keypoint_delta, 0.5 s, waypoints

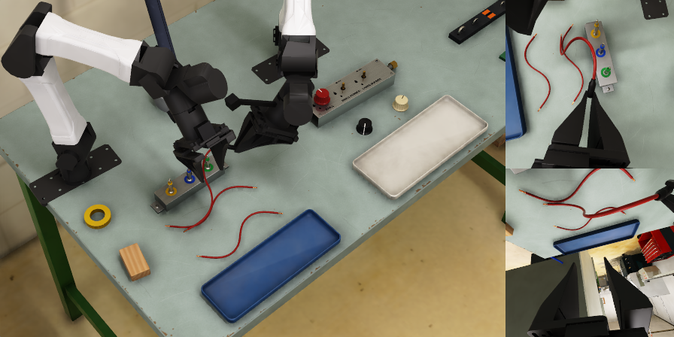R -83 1304 1029, 42 77 -47, 78 -5 62, 44. L -29 1352 1133, -49 84 -24, -29 10 95, 9. Camera 2318, 0 78 62, 100 0 0

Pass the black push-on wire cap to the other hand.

R483510569554472495548443495 L522488507456455471452456489
